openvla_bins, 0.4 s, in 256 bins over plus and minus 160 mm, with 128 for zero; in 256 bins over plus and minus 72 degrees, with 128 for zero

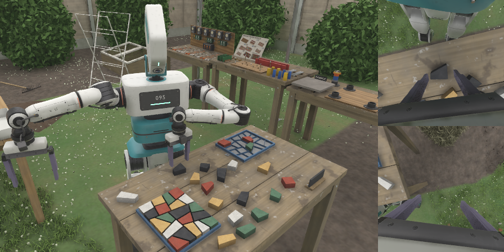R -576 202 1047, -1 88 47, -95 14 -29, 128. L -50 175 1399, -1 88 47, 82 -26 51, 82. Base. Camera 873, 1 -88 -47

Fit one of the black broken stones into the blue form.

128 128 128 128 128 128 255 123 135 130 128 130 129 163 128 128 128
